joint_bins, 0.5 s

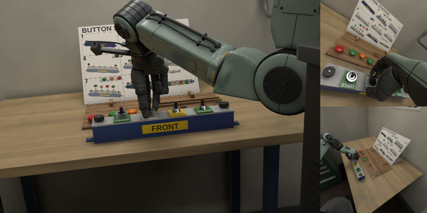R joints -41 0 114 -33 -94 56, 489 207 66, 0 0 -100, 92 -40 0, 41, tips 20 26 148, 31 87 150, 8 85 150, -13 49 78. Torso joints 746. Base. Camera -371 325 331, 94 -16 -29, -19 -98 -7

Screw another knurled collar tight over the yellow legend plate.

130 129 135 130 123 119 87 128 128 128 128 128 128 128 128 128 128 128 128 128 128 128 128
